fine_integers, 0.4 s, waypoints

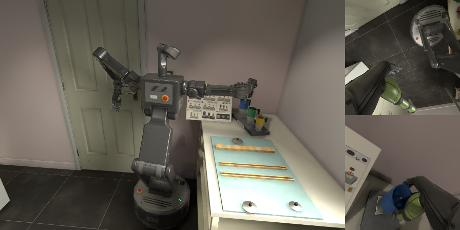R 436 -621 167, 0 0 -100, 100 0 0, 70, tips 15 7 125, 24 92 126, 6 91 125, -10 41 58, -22 41 52. L 24 379 162, -88 -37 -30, -21 -25 94, 96, tips 15 12 123, 21 -106 124, 4 -106 125, -13 -107 122, -28 -104 102. Base. Camera -1320 -438 785, 88 23 -42, 27 -96 2
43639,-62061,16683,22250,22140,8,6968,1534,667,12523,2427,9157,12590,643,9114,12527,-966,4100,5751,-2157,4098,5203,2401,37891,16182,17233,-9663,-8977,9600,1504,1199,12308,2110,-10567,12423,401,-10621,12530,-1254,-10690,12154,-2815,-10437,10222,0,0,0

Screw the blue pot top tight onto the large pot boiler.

43480,-61839,16457,27918,14580,18,5515,1650,2875,12313,2201,7864,12587,601,7711,12328,-1072,4245,5571,-2157,4198,5103,2447,37894,16173,17235,-9656,-8983,9600,1503,1199,12309,2110,-10565,12424,402,-10619,12530,-1255,-10692,12154,-2815,-10436,10223,-19,13,-4
